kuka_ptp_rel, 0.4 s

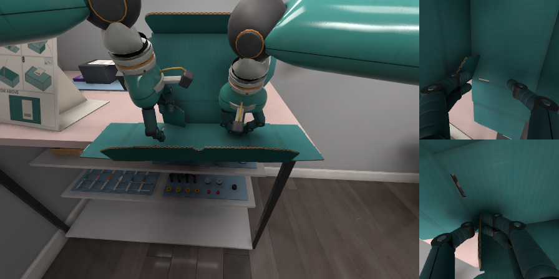R joints 63 30 -60 92 38 -86 -12, 533 -68 820, 41 -4 -91, 17 98 3, 0, tips 0 -22 145, 12 -7 141, -12 -6 142. L joints 62 40 -57 101 47 -85 65, 516 108 849, 37 -2 -93, -93 2 -37, 63, tips 0 41 145, 12 -39 147, -12 -39 146. Torso joints 480. Base. Head 0 38. Camera 192 0 1048, 79 0 -61, 0 -100 0

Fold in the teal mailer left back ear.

L: PTP_REL {A1 -0.24, A2 6.59, A3 4.39, A4 9.13, A5 6.64, A6 -5.37, A7 0.47}
L: GRIP(63.4)
